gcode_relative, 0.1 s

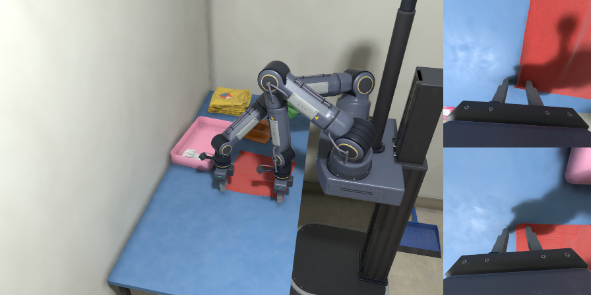R 542 153 20, 0 -3 -100, 4 -100 3, 36. L 298 160 18, 0 -3 -100, 4 -100 3, 37. Base. Camera 178 1335 1159, 24 -76 -60, -96 -27 -3

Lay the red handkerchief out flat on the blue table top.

T1 G91 G1 X0.1 Y0.0 Z-0.9
T2 G91 G1 X0.0 Y0.1 Z-0.9
